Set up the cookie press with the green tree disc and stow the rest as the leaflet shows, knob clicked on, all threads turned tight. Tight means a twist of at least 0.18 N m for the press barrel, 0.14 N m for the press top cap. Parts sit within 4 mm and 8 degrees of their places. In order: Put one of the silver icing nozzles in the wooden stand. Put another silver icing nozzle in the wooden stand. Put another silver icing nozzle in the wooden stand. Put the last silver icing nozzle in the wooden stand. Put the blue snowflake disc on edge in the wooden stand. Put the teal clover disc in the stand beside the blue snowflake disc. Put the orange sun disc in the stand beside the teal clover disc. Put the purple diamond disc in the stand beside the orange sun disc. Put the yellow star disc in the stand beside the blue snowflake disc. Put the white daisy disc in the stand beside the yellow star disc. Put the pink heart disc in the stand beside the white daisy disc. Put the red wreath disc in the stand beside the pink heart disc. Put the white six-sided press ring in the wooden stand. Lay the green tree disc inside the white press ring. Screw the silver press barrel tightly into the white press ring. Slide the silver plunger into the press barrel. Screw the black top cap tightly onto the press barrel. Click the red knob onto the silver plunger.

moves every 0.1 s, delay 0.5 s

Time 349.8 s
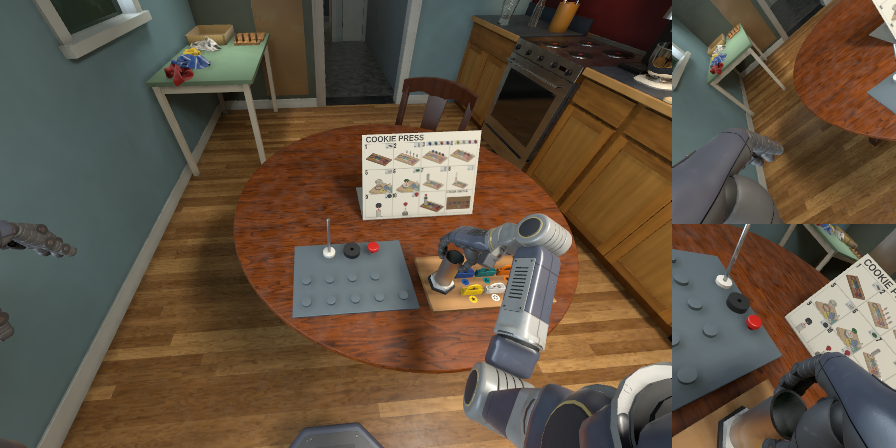C547 R578647354499600501466499594040t514519624i524573625m506574625r490541557l479541553e561631266 L402577295500600500508500400096t515512623i521394624m504394625r487393622l472396602e375580222

R500500500499556499500
R500500500499558500500e497486540
R500500500499558500500
R500500499499553499500
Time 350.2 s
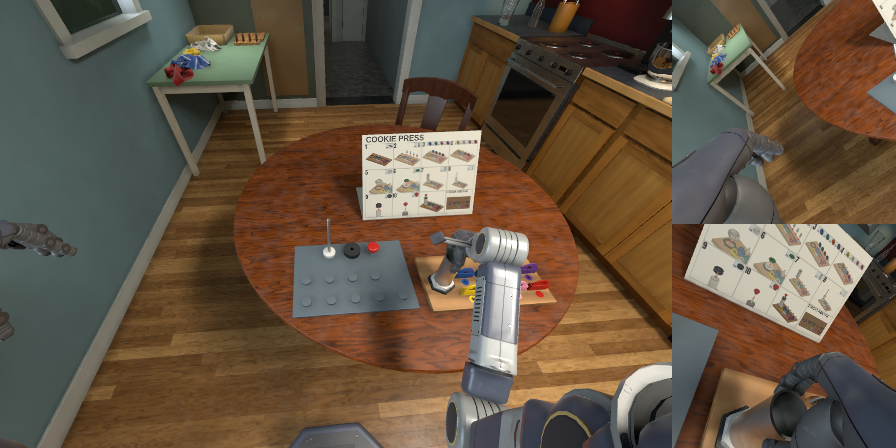C547 R578647354500600502545498589040t515519624i524573625m506574625r490542556l478541551e555633263 L402577295500600500508500400096t515512623i521394624m504394625r487393622l472396602e375580222

R499500499499542499500
R500499499499533500500
R501499499499529500500e479482526
R502499500499529500500e465478526
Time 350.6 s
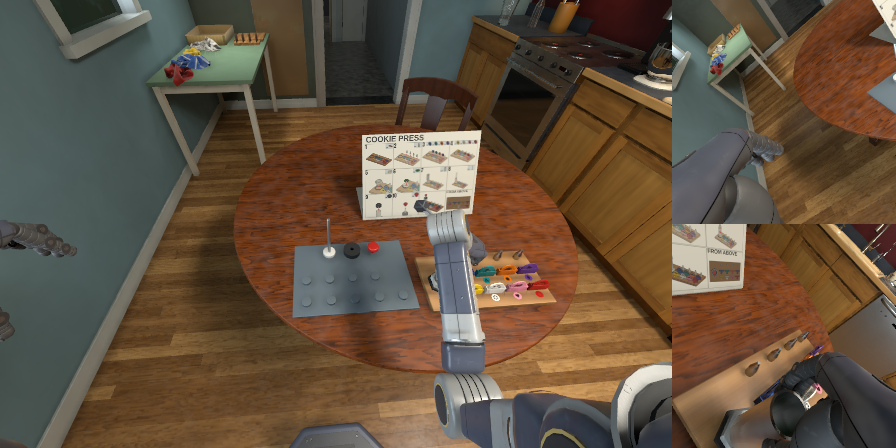C547 R578647354501600501597499525040t515519624i524573625m506574625r490542556l478541551e553628277 L402577295500600500508500400096t515512623i521394624m504394625r487393622l472396602e376580221

R500499499499532500500t506536488r500501500e463470529
R500500499500535500500e470462532
R500500499500533500500e481461530
R500500499499519500500
